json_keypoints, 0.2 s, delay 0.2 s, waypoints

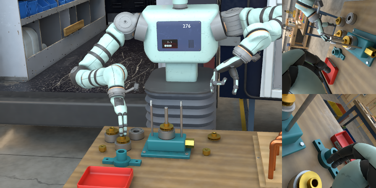R 506 -160 79, 2 -1 -100, 95 30 2, 66, tips 13 0 105, 17 78 105, 4 79 105. L 532 191 238, 42 -4 -91, 9 100 0, 36, tips 12 -6 104, 13 -73 105, 5 -36 62. Base. Camera 1831 192 673, -93 -19 -32, -19 98 -4
{"right": {"points": [503.4, -159.0, 198.5, 464.7, -172.8, 77.9, 546.7, -146.9, 79.2], "thumb": [12.5, -0.2, 104.6], "index": [17.3, 78.3, 105.5], "middle": [3.8, 78.5, 105.0]}, "left": {"points": [482.1, 195.3, 347.5, 534.4, 219.0, 238.5, 529.6, 162.8, 238.5], "thumb": [12.3, -5.5, 104.0], "index": [13.1, -72.8, 105.2], "middle": [4.8, -36.3, 62.2]}, "base": [0.0, 0.0, 0.000]}

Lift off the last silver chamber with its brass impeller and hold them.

{"right": {"points": [487.8, -151.2, 243.0, 466.9, -180.9, 120.7, 540.4, -136.1, 127.8], "thumb": [12.6, 0.2, 104.6], "index": [17.3, 78.7, 105.4], "middle": [3.8, 79.0, 105.0]}, "left": {"points": [481.5, 195.4, 347.6, 533.8, 218.9, 238.5, 529.0, 163.0, 238.6], "thumb": [12.4, -5.6, 104.1], "index": [13.1, -72.2, 105.1], "middle": [4.8, -36.6, 61.8]}, "base": [-0.1, 0.1, 0.000]}
